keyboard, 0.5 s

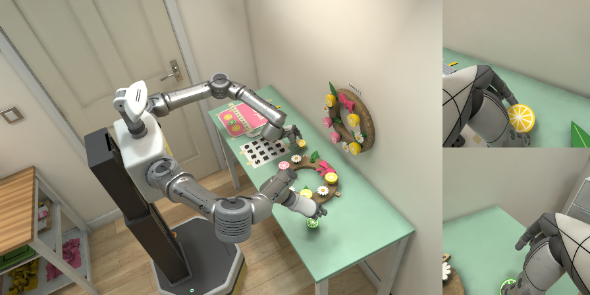R 119 1180 767, 26 90 33, 78 0 -62, 41, tips 12 11 134, 17 90 135, 7 47 80, -11 43 71. L 130 1259 1219, 45 88 -14, -29 0 -96, 30, tips 13 -17 134, 16 -79 135, 7 -47 74, -11 -44 66. Base. Camera 1301, -15 70 70, 98 21 0

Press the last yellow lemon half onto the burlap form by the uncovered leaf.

R> x1 L> d30 r39 s87 e7 x15 middle 0 0 -5 ring 0 -1 -5
